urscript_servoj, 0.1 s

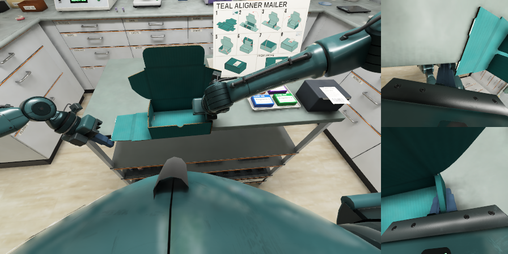R joints 101 27 -124 112 48 -61 102, 505 -99 900, 58 1 -81, 2 -100 0, 9. L joints 61 69 -79 104 104 -61 26, 413 253 861, 0 -50 -86, 0 -86 50, 0. Torso joints 399. Base. Head -5 52. Camera 102 -6 1320, 62 -5 -79, -9 -100 0
servoj([1.7674, 0.4767, -2.1561, 1.9561, 0.8400, -1.0628, 1.7753]) # right
rq_move(234) # right
servoj([1.0627, 1.2006, -1.3807, 1.8120, 1.8086, -1.0627, 0.4461]) # left
rq_move(255) # left
set_torso([0.399])
set_base([0.000, 0.000, 0.0000])
set_head([-0.0888, 0.9069])

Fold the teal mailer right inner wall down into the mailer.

servoj([1.7350, 0.4692, -2.1725, 1.9485, 0.7602, -1.0697, 1.8255]) # right
rq_move(240) # right
servoj([1.0683, 1.1886, -1.3793, 1.8095, 1.8038, -1.0685, 0.4586]) # left
rq_move(252) # left
set_torso([0.398])
set_head([-0.0876, 0.9064])
